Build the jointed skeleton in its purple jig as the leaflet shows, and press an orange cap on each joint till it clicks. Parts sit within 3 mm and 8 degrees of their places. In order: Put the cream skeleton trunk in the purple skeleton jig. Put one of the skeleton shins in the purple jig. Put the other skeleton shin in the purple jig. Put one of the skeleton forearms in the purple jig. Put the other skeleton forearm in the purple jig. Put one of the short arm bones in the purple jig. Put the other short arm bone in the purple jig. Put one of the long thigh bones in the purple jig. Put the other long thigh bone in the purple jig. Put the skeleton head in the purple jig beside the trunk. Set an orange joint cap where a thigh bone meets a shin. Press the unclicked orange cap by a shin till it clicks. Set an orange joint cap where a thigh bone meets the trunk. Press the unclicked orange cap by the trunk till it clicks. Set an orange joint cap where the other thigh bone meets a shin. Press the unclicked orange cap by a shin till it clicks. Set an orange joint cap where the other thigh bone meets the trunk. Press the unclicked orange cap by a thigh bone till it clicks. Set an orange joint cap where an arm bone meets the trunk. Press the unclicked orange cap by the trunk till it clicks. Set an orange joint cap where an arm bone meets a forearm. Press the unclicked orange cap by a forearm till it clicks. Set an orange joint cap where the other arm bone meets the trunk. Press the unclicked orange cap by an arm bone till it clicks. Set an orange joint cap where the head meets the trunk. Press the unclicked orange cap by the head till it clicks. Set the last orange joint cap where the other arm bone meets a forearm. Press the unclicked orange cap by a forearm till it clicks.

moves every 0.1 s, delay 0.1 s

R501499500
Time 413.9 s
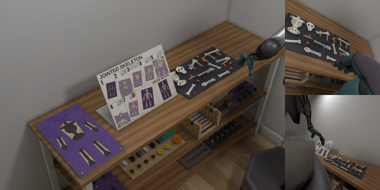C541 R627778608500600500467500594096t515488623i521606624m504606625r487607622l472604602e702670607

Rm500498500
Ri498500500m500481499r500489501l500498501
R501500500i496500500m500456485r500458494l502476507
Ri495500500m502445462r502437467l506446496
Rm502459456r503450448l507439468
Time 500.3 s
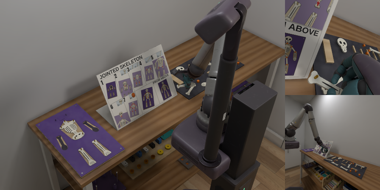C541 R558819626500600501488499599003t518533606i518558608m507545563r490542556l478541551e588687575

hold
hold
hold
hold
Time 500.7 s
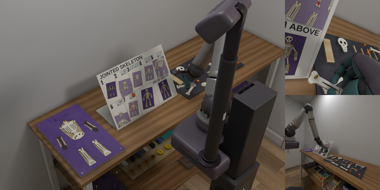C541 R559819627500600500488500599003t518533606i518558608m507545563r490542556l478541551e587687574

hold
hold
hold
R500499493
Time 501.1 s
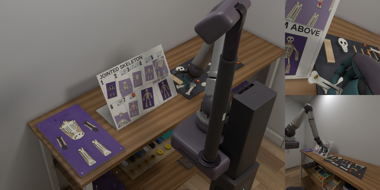C541 R559819626500600500488500599003t518533606i518558608m507545563r490542556l478541551e587687574

R500499485
R495499474500502500500
R488499464500503500500
R476499456500506501500
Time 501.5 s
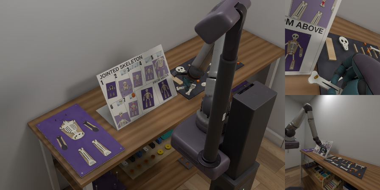C541 R558819622500600501489499599003t518533606i518558608m507545563r490542556l478541551e587686573

R466499450500508501500
R457499447500510501500e460497500
R452500447500511500500e454500502
R448500448500511500500e450504502
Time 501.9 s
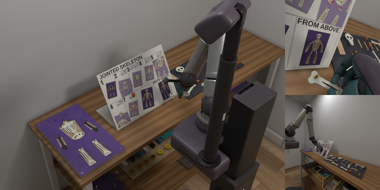C541 R546819606498600501498499600003t518533606i518558608m507545563r490542556l478541551e578684571

R446500450499512500500e447506502
R444500451499512501500e446509501
R442500453500512501500e446512500
R442500453500512501500e446515499
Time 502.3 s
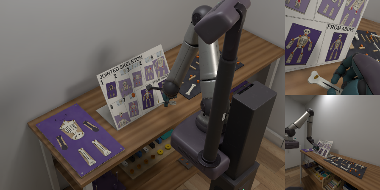C541 R529819591498600501511499599003t518533606i518558608m507545563r490542556l478541551e562686572

R441500454500512501500e447517497
R441500454499512501500e448519496
R441500455499512501500e449521494
R440500456499512501500e450523492
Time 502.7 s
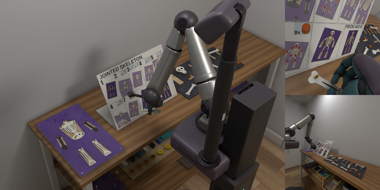C541 R509819576497600502524499597003t518533606i518558608m507545563r490542556l478541551e544691572

R439500457500512501500e451525490
R438500460500511501500
R436500463500511501500
R434500468500511501500
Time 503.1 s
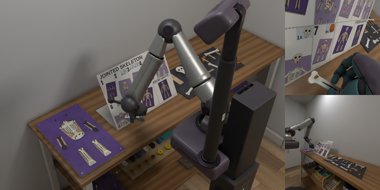C541 R489819563496600502537499593003t518533606i518558608m507545563r490542556l478541551e528698569

R433500473500512501500
R431500482500512501500
R430500492500512501500
R432500509500512501500
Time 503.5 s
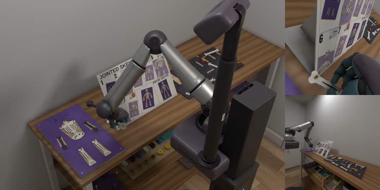C541 R467819555496600503549500587003t518533606i518558608m507545563r490542556l478541551e514708563

R436501524501511501500
R441505536501511502500
R448512540501510502500
R459521535501508502500
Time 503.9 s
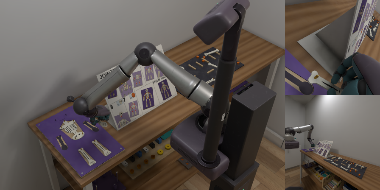C541 R446820562496600504560500580003t518533606i518558608m507545563r490542556l478541551e504720560

R472529526501506501500
R484529516
R493525508
R498515503
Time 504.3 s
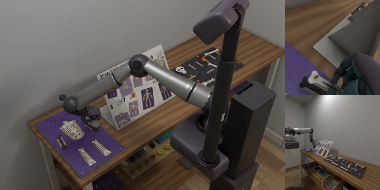C541 R436829570496600504565499576003t518533606i518558608m507545563r490542556l478541551e498734558

hold
R501502500500500501500
hold
hold
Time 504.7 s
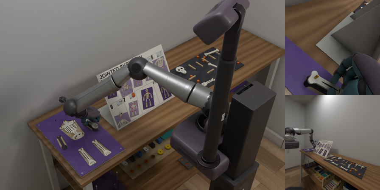C541 R435832570495600504565500576003t518533606i518558608m507545563r490542556l478541551e497737557

hold
hold
R502499500
R503499501
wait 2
R502499501
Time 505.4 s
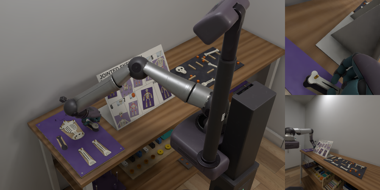C541 R436832570495600504565500576003t518533606i518558608m507545563r490542556l478541551e498737558

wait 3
R501502499
R501506499
R501511499
R501513500
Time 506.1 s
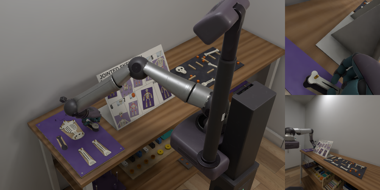C541 R436833570495600504565500576003t518533606i518558608m507545563r490542556l478541551e497737558

R501512500
R501509500
hold
hold
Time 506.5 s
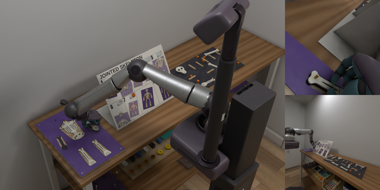C541 R436837570495600504565500576003t518533606i518558608m507545563r490542556l478541551e497740557

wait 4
R501500500
R501502500
hold
R501502500
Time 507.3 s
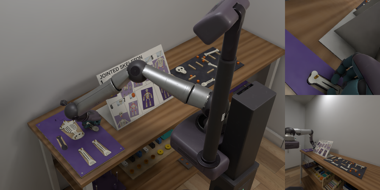C541 R436838570495600504565500576003t518533606i518558608m507545563r490542556l478541551e497741557

hold
hold
hold
Rt501504498i501496497
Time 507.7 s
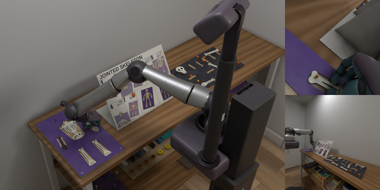C541 R436839570495600504565500576003t518533606i518558608m507545563r490542556l478541551e496741557

Rt500501499i500499499
Rt500499500i500501500
Rt500496501i500503500
Rt500494501i500505500
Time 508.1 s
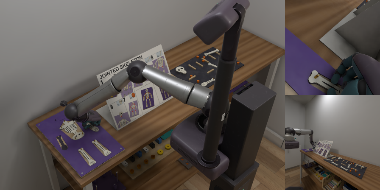C541 R436839570495600504565500576004t518533606i518558608m507545563r490542556l478541551e496741557

Rt500497500i499506500m500499505r500500503l500499502
Rm500500506r500499504l501498505
Rm500500506r500498507l500499504
Rm499500506r500500504
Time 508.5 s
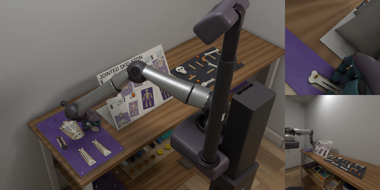C541 R436839570495600504565500576010t518529607i518564608m507544568r490542559l478540554e496741557

Rm499499505r500500504l500500502
Rr500500502
Rr500500502
Rr500500502l501500502
hold
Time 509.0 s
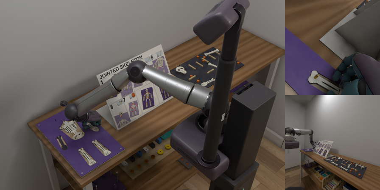C541 R436839570495600504565500576010t518529607i517565608m506543573r490541565l478540558e496741557

Rr500499501
R502495499t500499500i500501500r500499501l500499501
R502486499
R504472498
R508458495499498500500
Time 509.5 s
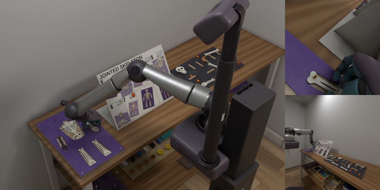C541 R436837570495600504565500576011t518528607i517566608m506543574r490540566l478539559e497740557

R518452487499495499500
R532455477499492499500
R545466468500489499500
R556479463500487499500
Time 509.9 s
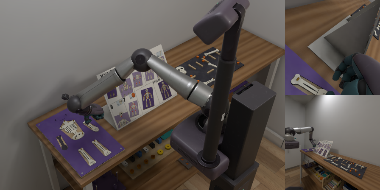C541 R442823566495600503560500580011t518528607i517566608m506543574r490540566l478539559e501728560

R564489467499486499500
R570495478499486499500
R574498493499486499500
R575499506499486499500
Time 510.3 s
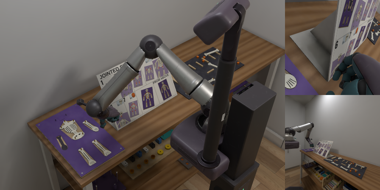C541 R462819556495600503547500588011t518528607i517566608m506543574r490540566l478539559e510713562

R574499518499486499500
R572499526499485499500
R570499532500485499500
R568499536500485499500
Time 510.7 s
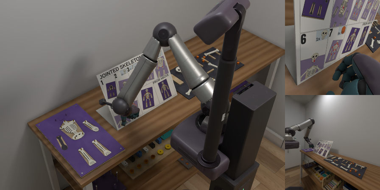C541 R485819562495600501533500595011t518528607i517566608m506543574r490540566l478539559e523701567

R566499539500486499500
R565499542500486499500
R564499543499486499500e555479508
R563499544499485499500
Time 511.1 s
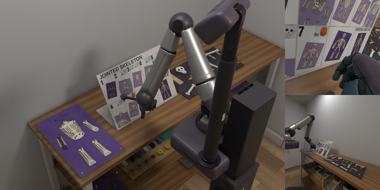C541 R505819575496600501517500599011t518528607i517566608m506543574r490540566l478539559e539692570

R563499545500485499500
R562499544500485499500
R562499544500486499500
R562499544500486499500e560492499
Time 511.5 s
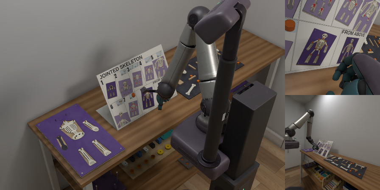C541 R525819590497600499500501600011t518528607i517566608m506543574r490540566l478539559e558686572

R562500544500485499500
R562500544501485500500
R563499544501485500500
R563499544501485500500
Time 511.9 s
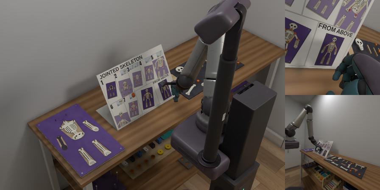C541 R544819604498600499484501599011t518528607i517566608m506543574r490540566l478539559e577684571

R563500545500485499500
R562500545500485499500
R562501546501486499500
R561502546501486499500
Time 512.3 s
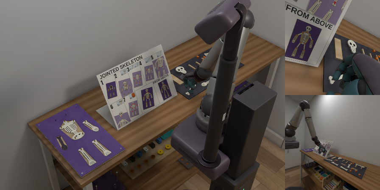C541 R564819619499600498468501595011t518528607i517566608m506543574r490540566l478539559e598686569

R560504548501486499500
R559506549501485499500
R557508551501486500500
R553511551501487500500e556557497
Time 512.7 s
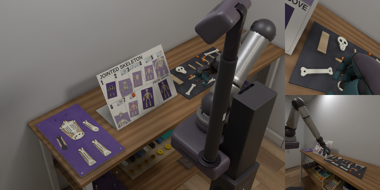C541 R582821635500600499453501588011t518528607i517566608m506543574r490540566l478539559e621697566

R546514549501489500500e541556505
R535517545501491500500
R524518538501494500500
R514516529
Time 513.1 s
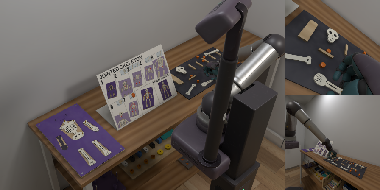C541 R597825651500600499442501582011t518528607i517566608m506543574r490540566l478539559e636715567

R507512520
hold
hold
hold
